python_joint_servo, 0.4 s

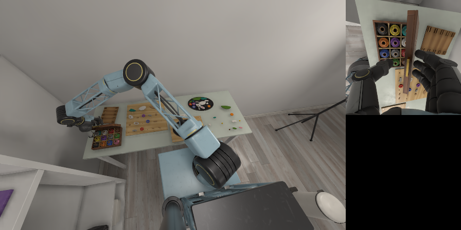R joints -27 71 61 82 -77 68 105, 507 677 196, 20 0 -98, 98 -4 20, 53, tips 0 -39 176, 30 37 178, 0 37 178, -30 37 178. Torso joints 710. Base. Head -12 57. Camera 8 190 988, 53 -11 -84, -20 -98 0
arm.servo_j([-0.464, 1.230, 1.064, 1.425, -1.338, 1.194, 1.832])
arm.gripper.move(0.053)
arm.move_thumb(0.000, -0.039, 0.176)
arm.move_index(0.030, 0.037, 0.178)
arm.move_middle(0.000, 0.037, 0.178)
arm.move_ring(-0.030, 0.037, 0.178)
torso.move(0.710)
base.move(0.000, 0.000, 0.000)
head.move(-0.204, 0.998)

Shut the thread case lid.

arm.servo_j([-0.559, 1.222, 0.969, 1.534, -1.493, 1.165, 2.070])
arm.move_index(0.030, 0.036, 0.178)
arm.move_middle(0.000, 0.038, 0.178)
